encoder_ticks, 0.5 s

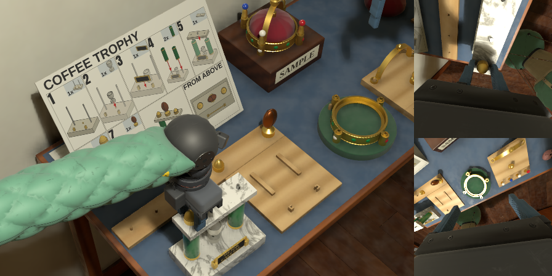R joints 129 62 -111 94 -72 103 -150, 743 -494 1096, 0 0 -100, 0 -100 0, 110. L joints 122 36 -107 124 -67 79 7, 578 44 953, 0 1 -100, -97 -26 0, 36. Torso joints 466. Camera 17 292 1935, 56 -28 -78, -44 -90 0
3518,2755,791,3113,1232,3222,345,110,3437,2453,833,3457,1282,2943,2128,36,466

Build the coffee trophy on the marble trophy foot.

3518,2755,791,3113,1232,3222,345,110,3523,2427,736,3457,1328,2866,2824,36,466
